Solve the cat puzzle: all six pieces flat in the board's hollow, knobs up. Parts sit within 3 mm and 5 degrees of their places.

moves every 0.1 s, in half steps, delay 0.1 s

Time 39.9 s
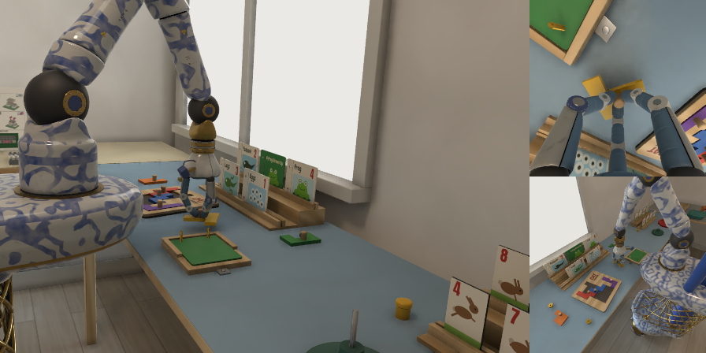C513 R463585537500600500439500579008t500489646i511507646m490506646e431450517

R460452604500536500500
R457468612500538500500e442512541
R457482614500540500500e449524551
R455492616502540500500e457532554
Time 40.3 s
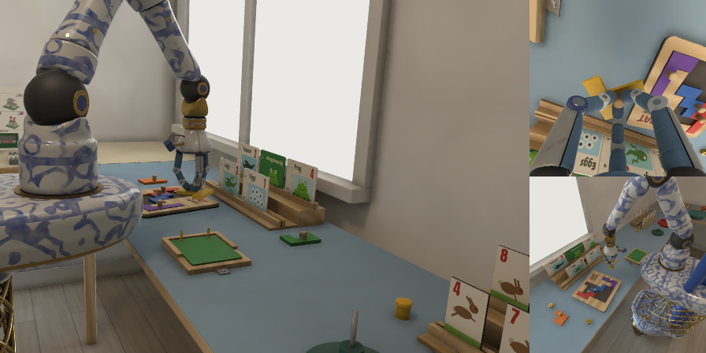C513 R454574558500600499461501592008t500489646i511507646m490506646e417449523

R455500614502540500500
R457506612502540500500
R457516612502538500500
R457530610502538500500
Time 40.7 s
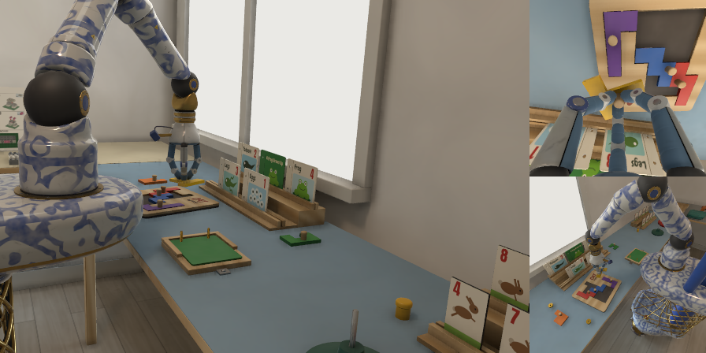C513 R444574584500600499490501600008t500489646i511507646m490506646e407458535

R464540594504534500500
R474542569504524500500
R486538539502514500500e490544529
R495530516502506500500e495526518
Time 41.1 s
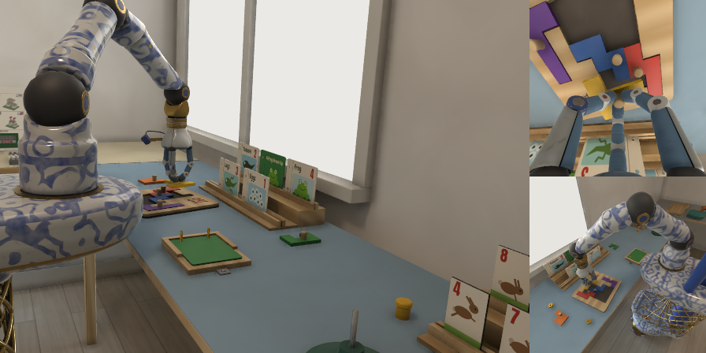C513 R435581604500600499515501599008t500489646i511507646m490506646e403472547

R502520504
R504510500
hold
R500500498
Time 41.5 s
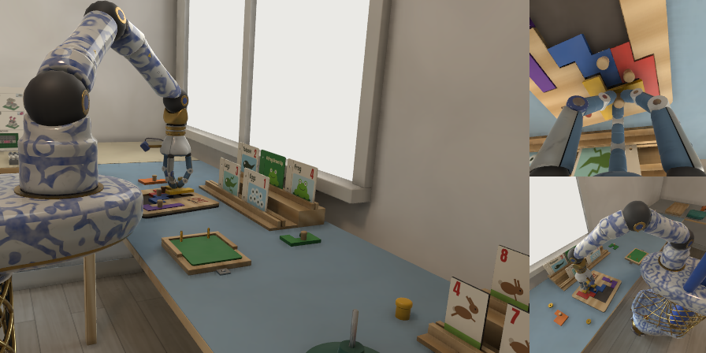C513 R435586606500600499518501598008t500489646i511507646m490506646e402476550

hold
hold
hold
R502504496502502500500
